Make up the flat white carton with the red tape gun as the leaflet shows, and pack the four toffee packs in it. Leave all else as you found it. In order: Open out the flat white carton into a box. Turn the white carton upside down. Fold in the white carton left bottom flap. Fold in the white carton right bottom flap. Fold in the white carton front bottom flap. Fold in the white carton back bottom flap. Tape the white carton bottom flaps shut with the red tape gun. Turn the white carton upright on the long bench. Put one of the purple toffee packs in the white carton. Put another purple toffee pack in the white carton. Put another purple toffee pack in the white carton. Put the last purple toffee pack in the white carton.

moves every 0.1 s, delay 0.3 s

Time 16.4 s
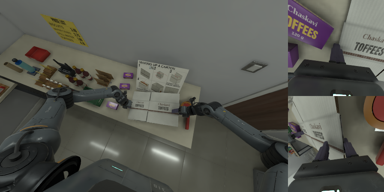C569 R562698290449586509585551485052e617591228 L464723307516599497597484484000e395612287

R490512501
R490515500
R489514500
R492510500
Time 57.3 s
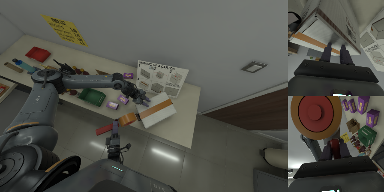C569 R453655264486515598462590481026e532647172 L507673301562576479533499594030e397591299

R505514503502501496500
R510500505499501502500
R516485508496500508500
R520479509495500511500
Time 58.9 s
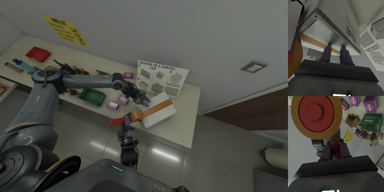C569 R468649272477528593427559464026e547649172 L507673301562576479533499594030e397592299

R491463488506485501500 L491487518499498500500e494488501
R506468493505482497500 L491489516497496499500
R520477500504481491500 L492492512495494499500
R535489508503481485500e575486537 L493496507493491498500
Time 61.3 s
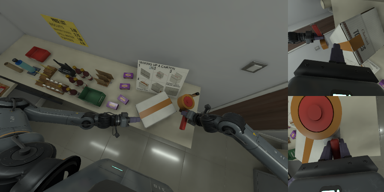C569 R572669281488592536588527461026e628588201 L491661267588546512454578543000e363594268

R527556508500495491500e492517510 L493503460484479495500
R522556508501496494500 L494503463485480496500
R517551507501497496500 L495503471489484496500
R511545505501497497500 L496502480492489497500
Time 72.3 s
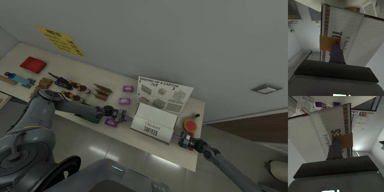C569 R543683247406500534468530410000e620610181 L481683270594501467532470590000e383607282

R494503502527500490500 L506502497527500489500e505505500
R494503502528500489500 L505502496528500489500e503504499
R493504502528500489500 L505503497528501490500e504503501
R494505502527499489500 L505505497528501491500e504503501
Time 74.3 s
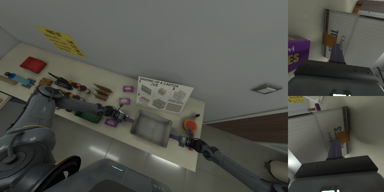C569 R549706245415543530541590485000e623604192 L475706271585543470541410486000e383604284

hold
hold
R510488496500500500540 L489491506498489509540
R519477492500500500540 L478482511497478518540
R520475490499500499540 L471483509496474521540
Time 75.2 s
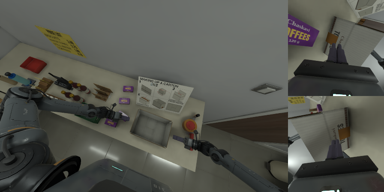C569 R556698242416545530542589485007e627595186 L466700275579561490561421503014e370593278

R509485489498499495500 L461505496497474521500
R509485490498499495500 L460505494496474521500
R509485491498500495500 L460504494496474521500
R509485491497500495500 L464506494496474521500
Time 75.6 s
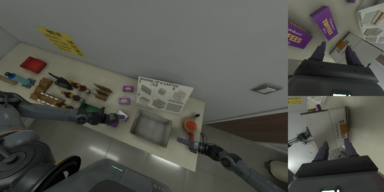C569 R562690238419551529548586483050e630586178 L450699275555583512575445535071e361585269

R508487491498500495500 L470507494496475521500
R507490494499500496500 L480507495497478518500
R505492495499500497500 L488507497498482515500
R503493496499500498500 L492508498497484514500
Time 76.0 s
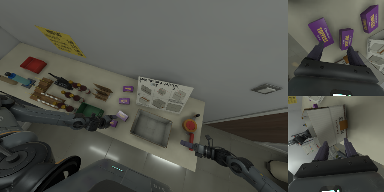C569 R566683233424559527555581480050e630578171 L433701272519596521568471568076e359584267

R503494496499500498500 L495508498497484514500e543535530
R504495497499500498500 L498509498497484514500e549538528
R504496497499500498500 L499509499498484514500e550537522
R502497498 L499506499498488511500
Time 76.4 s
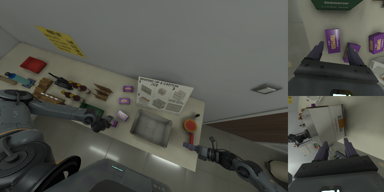C569 R568679231427563526559578479050e630574166 L426704269490598518550489586076e369593276

L500503499499494506500
L499501500
hold
hold
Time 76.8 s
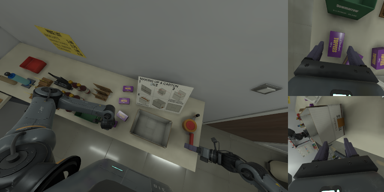C569 R570677230429565525561576478050e629572163 L426707269470595511531499595076e386606285

L501515501e507501504
L501528503500501500496e510504504
L500528502e507507499
L500523500499500500476e504507497
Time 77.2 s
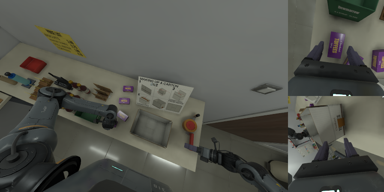C569 R569677230429565525561576478050e629572163 L426707269468594510529500596076e388607286

L499513499
L500504500
R500500500
hold
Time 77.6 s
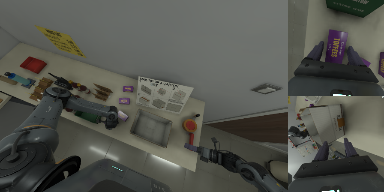C569 R569677230429565525561576478050e629572163 L426719269467594510530500596074e392610286

hold
L502481501500500500497
L504460503e501483512
L510449507e513472526
L516446510500501500500e527463536
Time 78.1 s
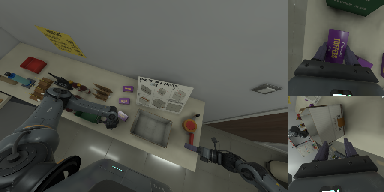C569 R570677230429565525561576478050e629572164 L426720269467594510529501596055e392610286

L523444513e540453541
L527445515e549446538
L534449512500501501500e556444532
L540454506e567443523
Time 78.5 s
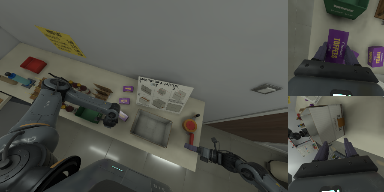C569 R569677230429565525561576478050e629572164 L430700272468594510530500595054e396599296

L547461499500501501500e577443514
Re500500500 L552467494500502501500e582443502
L556475489e580451491
L559482486e573464482
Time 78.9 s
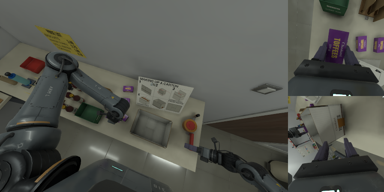C569 R569677230429565525561576478050e629572163 L445677277468594510531500595054e420575310

L561490482500501500500e565479478
L561496480e557495476
L561500479499501500500e554495472
L557501480499501500500e550494468
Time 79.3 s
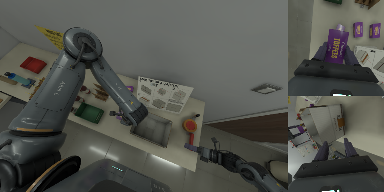C569 R570677230429565525561576478050e629572163 L469666273468594511533500594054e455555307

L536501487
L511500495
hold
hold
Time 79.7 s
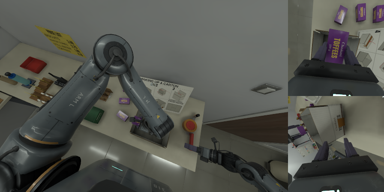C569 R570677230429565525561576478050e629572163 L495665264467594511534501594054e479552295

L501526501
L501552501e508545500
L500561499e502560500
L499561499e495566499
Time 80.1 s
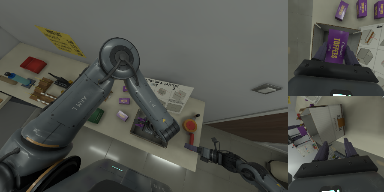C569 R570677230429565525561576478050e629572163 L498665263468594511535501594054e481552294

L499561500e491566495
L499559500e488562491
L500551500501500499500e489551489
L499541500e490541489
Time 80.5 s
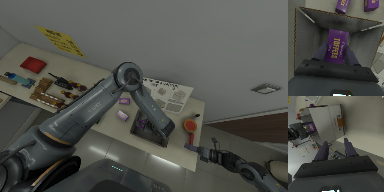C569 R570677230429565525561576478050e629572163 L499690263467594511534501594054e482576293

L499528500e493526491
L500518500500500500520e497514493
L501508501e498508497
L500502500e496505500
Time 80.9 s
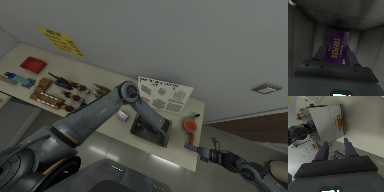C569 R569677230429565525561576478050e629572163 L498713263468594512534500594054e478599289

hold
hold
hold
hold
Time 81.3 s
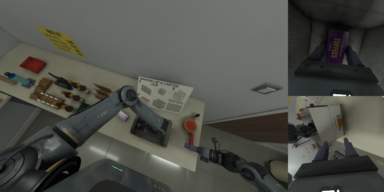C569 R570677230429565525561576478050e629572163 L498718263468594512534500594074e477604287

hold
L500472500500500500503
L500444500e497464522
L501434503e506446521
L499435502e510436516
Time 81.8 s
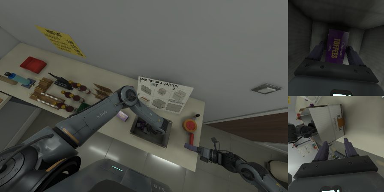C569 R570677230429565525561576478050e629572164 L498716263468594512534500594074e477604287

L493437502500500500503e505432513
L485441505e500431510
L474452510499501501500e485445511
L464464514499502500500e469463517
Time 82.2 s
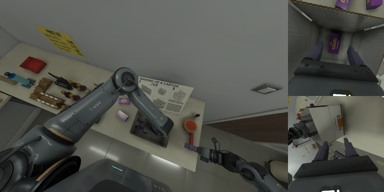C569 R570677230429565525561576478050e629572163 L498688264469594512535500594077e478583295

L453478518499503499500e457474521
L447492521499504499500
L446506522498505498500e443500520
L448517522498505498500e439510518
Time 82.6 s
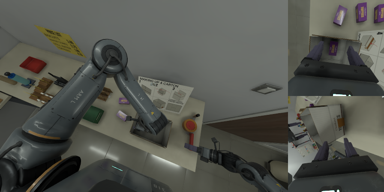C569 R570677230429565525561576478050e629572163 L485669268470595512537500593077e471559301

L452529521498506497500e438522513
Re500501500 L459539520499507497500e430540507
L467548518499507497500e426555499
L473553516499506497500e428558488
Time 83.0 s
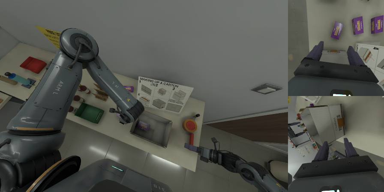C569 R569677230429565525561576478050e629572163 L462673278474596512544501590077e447558310

L480558513499505497500e442558479
L487556510500504498500e459552476
L494535506e479531484
L499512503e493510494
